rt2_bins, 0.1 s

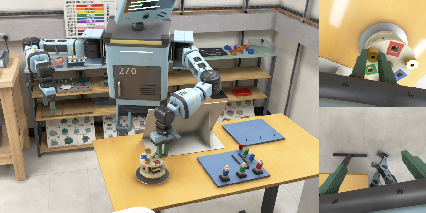R 304 -431 225, 0 -1 -100, -81 -58 1, 110. L 538 163 125, -1 -1 -100, 53 -85 0, 22. Base. Camera 1931 186 1074, -89 -3 -45, -4 100 2

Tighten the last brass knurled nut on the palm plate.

0 128 128 128 128 128 128 0 128 128 128 128 127 84 222 128 128 128
